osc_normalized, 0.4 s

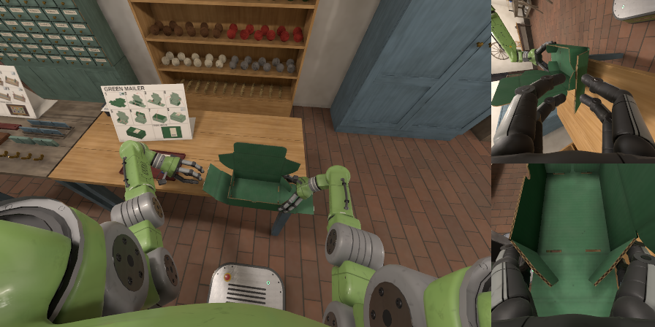R 480 -118 35, 1 68 -73, 100 -1 0, 126, tips 19 -81 143, 18 82 142, -18 77 145, -18 -78 145. L 467 254 141, -1 -85 -53, 0 53 -85, 23, tips 18 20 146, 18 -19 147, -18 -19 146, -18 19 147. Base. Camera 104 9 805, 56 7 -82, 12 -99 0

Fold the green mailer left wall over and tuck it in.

[0.003, 0.002, -0.001, 0.000, 0.000, 0.000, -1.00, 0.000, 0.000, 0.000, 0.000, 0.000, 0.000, 0.000, 0.000, 0.000, 0.000, 0.000, 0.000, 0.033, 0.080, -0.345, -0.056, -0.007, -0.013, 0.63, 0.000, 0.000, 0.000, 0.000, 0.000, 0.000, 0.000, 0.000, 0.000, 0.000, 0.000, 0.000, 0.000, 0.000, 0.000]
